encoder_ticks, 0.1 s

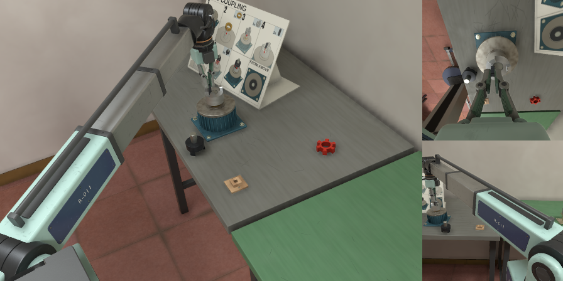R joints 58 98 208 172 0 -98 -48, 497 -702 172, 0 0 -100, -16 -99 0, 8. Torso joints 663. Base. Camera -673 -97 975, 70 -35 -62, -53 -84 -13
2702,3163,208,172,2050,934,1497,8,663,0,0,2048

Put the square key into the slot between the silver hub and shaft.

2702,3157,207,171,2050,940,1498,0,663,0,0,2048
